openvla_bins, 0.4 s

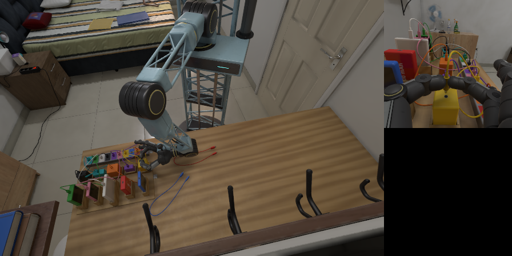R -281 168 992, -98 22 2, -17 -80 58, 2, tips 0 -16 157, 30 93 177, 0 10 160, -30 93 177. Camera 1016, -4 -58 -81

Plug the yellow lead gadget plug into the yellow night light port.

129 133 136 127 127 129 0 128 129 128 128 128 128 128 129 128 128 129 127
